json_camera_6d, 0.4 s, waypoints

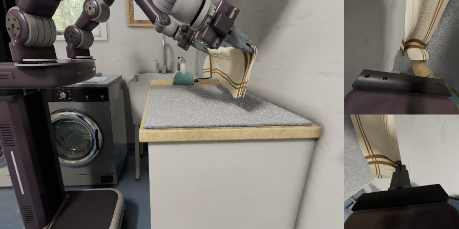R 189 -170 490, 87 41 27, 48 -85 -22, 2. L 152 -299 898, 88 44 21, -48 85 23, 3. Camera 1064, 0 -95 -30
{"right": {"position": [0.189, -0.170, 0.490], "rotation": [-0.142, -0.323, 0.936, 0.476, -0.851, -0.222], "gripper": 0.002}, "left": {"position": [0.152, -0.299, 0.898], "rotation": [0.077, 0.298, -0.951, -0.477, 0.849, 0.227], "gripper": 0.003}}

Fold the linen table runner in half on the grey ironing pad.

{"right": {"position": [0.174, -0.157, 0.494], "rotation": [-0.153, -0.330, 0.932, 0.488, -0.845, -0.219], "gripper": 0.003}, "left": {"position": [0.137, -0.286, 0.901], "rotation": [0.112, 0.315, -0.943, -0.495, 0.840, 0.222], "gripper": 0.003}}
